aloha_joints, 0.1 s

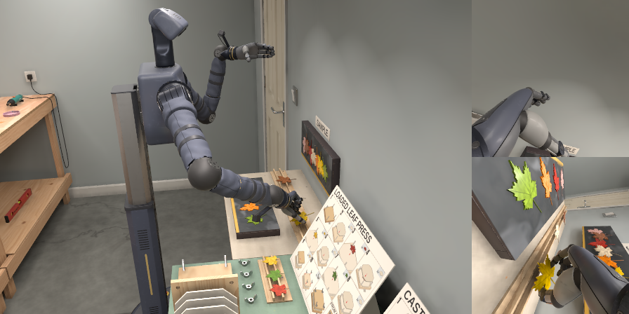R joints 18 67 -57 100 -65 11 59, 482 -295 54, 69 -4 -73, 5 100 0, 29, tips 16 16 124, 15 77 125, 6 44 71, -10 41 63, -22 39 56. L joints 30 33 23 131 77 -73 63, 463 224 579, 28 -94 -21, -93 -20 -32, 96, tips 15 12 123, 21 -106 124, 4 -106 125, -13 -107 122, -28 -104 102. Torso joints 855. Camera 45 -1626 857, 14 92 -37, 98 -17 -5
[0.523, 0.572, 0.398, 2.283, 1.351, -1.283, 1.104, 1.00, 0.015, 0.012, 0.123, 0.021, -0.106, 0.124, 0.004, -0.106, 0.125, -0.013, -0.107, 0.122, -0.028, -0.104, 0.102, 0.307, 1.170, -0.994, 1.737, -1.127, 0.188, 1.025, 0.30, 0.016, 0.016, 0.124, 0.015, 0.077, 0.125, 0.006, 0.044, 0.071, -0.010, 0.041, 0.063, -0.022, 0.039, 0.056, 0.855]

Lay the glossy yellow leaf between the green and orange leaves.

[0.524, 0.572, 0.397, 2.283, 1.350, -1.283, 1.105, 1.00, 0.015, 0.012, 0.123, 0.021, -0.106, 0.124, 0.004, -0.106, 0.125, -0.013, -0.107, 0.122, -0.028, -0.104, 0.102, 0.343, 1.198, -1.028, 1.766, -1.148, 0.180, 1.073, 0.15, 0.016, 0.019, 0.124, 0.015, 0.074, 0.125, 0.006, 0.044, 0.071, -0.010, 0.041, 0.063, -0.021, 0.039, 0.057, 0.855]
